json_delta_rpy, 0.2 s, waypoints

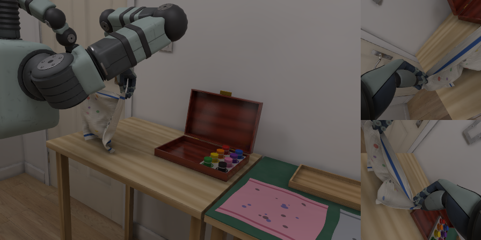R 414 -32 233, -10 -2 -99, 94 34 -10, 0, tips 11 37 104, 18 41 105, 3 41 107, -10 38 102. L 402 179 230, -13 -1 -99, -98 -15 13, 0, tips 13 -40 105, 19 -46 107, 3 -40 105, -10 -38 103. Base. Camera -276 -797 470, 77 56 -30, 61 -79 8

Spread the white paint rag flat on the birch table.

{"right": {"position": {"x": -11.6, "y": -6.2, "z": 17.6}, "rotation": {"roll": -1.8, "pitch": 3.7, "yaw": -7.9}, "thumb": {"thumb_x": 7.9, "thumb_y": 38.0, "thumb_z": -27.3}, "index": {"index_x": -3.3, "index_y": -24.2, "index_z": -14.8}, "middle": {"middle_x": 2.1, "middle_y": -16.2, "middle_z": -11.2}, "ring": {"ring_x": 0.0, "ring_y": -0.1, "ring_z": 0.0}}, "left": {"position": {"x": -11.9, "y": -1.1, "z": 17.4}, "rotation": {"roll": -0.2, "pitch": 3.6, "yaw": -2.5}, "thumb": {"thumb_x": 7.0, "thumb_y": -42.1, "thumb_z": -29.6}, "index": {"index_x": -4.8, "index_y": 30.3, "index_z": -17.1}, "middle": {"middle_x": 2.4, "middle_y": 12.5, "middle_z": -8.0}, "ring": {"ring_x": 0.0, "ring_y": 0.1, "ring_z": 0.0}}}
